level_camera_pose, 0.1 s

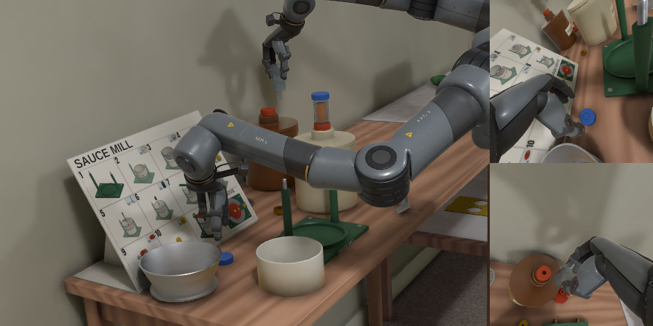R 55 358 1957, 1 100 -1, -50 1 86, 27, tips 16 22 123, 25 67 125, 6 63 124, -14 42 56. L -107 578 1460, 0 100 -1, -4 -1 -100, 57, tips 17 -10 124, 27 -83 125, 6 -84 124, -13 -40 67. Camera 660, -3 29 96, 100 9 0
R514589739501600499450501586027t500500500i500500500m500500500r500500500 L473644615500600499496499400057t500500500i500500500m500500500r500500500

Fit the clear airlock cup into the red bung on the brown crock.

R507588738499600499447500585012t503525493i499486496m500489495 L473644615500600500496500400057r500500499
